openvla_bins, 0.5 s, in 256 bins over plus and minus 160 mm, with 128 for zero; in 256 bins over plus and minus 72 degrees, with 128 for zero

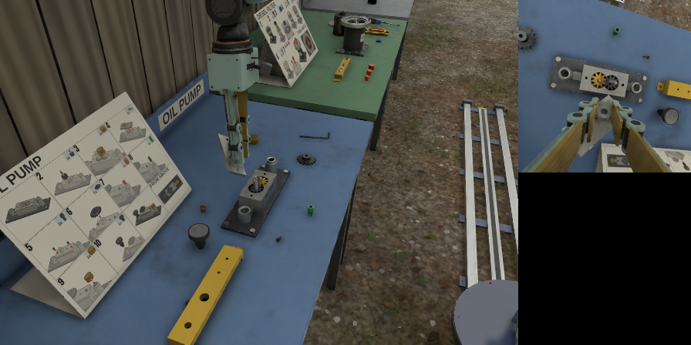R -48 -53 1016, 4 91 42, -31 41 -86, 24. Camera 700, -1 -80 -60

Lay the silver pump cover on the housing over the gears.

150 134 107 101 199 130 19
